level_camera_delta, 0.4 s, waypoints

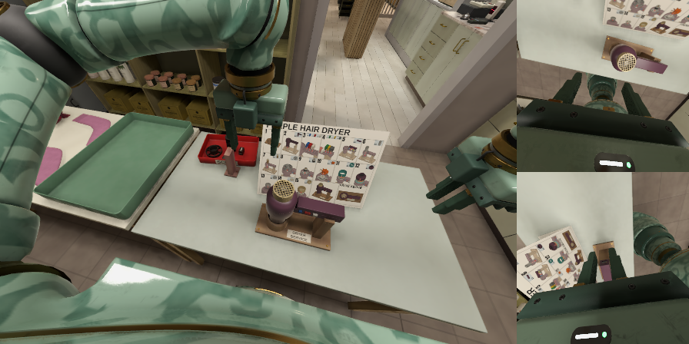R 360 307 164, -1 100 -1, -22 -1 -97, 22. L -10 249 264, 1 100 1, 97 -1 -23, 73. Base. Head 12 52. Camera 642, 0 79 61, 100 0 0

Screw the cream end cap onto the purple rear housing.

R500500500500500500500 L425496508499417501500 E499500
